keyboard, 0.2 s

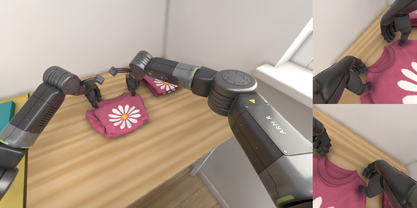R -109 462 517, -5 100 -8, -39 6 92, 30, tips 15 24 124, 21 69 125, 4 69 125, -13 70 122, -28 72 110. L -257 461 434, 11 99 -3, 14 -5 -99, 38, tips 15 -20 124, 21 -73 125, 4 -73 125, -12 -74 121, -27 -76 109. Base. Camera 479, 2 73 68, 100 -3 0

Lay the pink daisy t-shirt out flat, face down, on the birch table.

R> f1 L> f1
